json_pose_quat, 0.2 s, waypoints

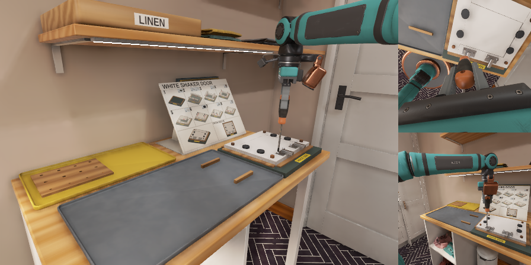R 599 8 217, 0 0 -100, 90 -44 0, 31. Base. Camera -92 430 352, 94 -18 -30, -19 -98 1
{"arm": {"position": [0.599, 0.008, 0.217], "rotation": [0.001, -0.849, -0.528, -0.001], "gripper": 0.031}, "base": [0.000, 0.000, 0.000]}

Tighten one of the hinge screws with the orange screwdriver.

{"arm": {"position": [0.598, 0.008, 0.218], "rotation": [0.001, -0.637, -0.771, -0.001], "gripper": 0.026}}
